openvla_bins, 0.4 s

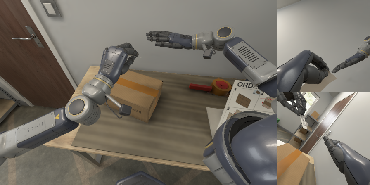R 107 -177 575, -54 38 75, -77 -58 -26, 28, tips 56 104 74, 26 141 100, 4 153 102, -18 145 97, -39 123 85. L -19 -125 427, 45 -40 80, -15 85 51, 0, tips 15 -45 123, 24 -53 125, 6 -54 125, -11 -43 56, -22 -41 51. Base. Head -20 50. Camera 625, 0 -64 -77

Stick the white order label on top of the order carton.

116 132 137 131 129 88 76 128 128 128 128 128 128 128 128 128 128 128 128 128 128 128 125 156 161 128 128 128 1 128 128 128 128 128 128 128 128 128 128 128 128 128 128 128 128 128 128 128 128
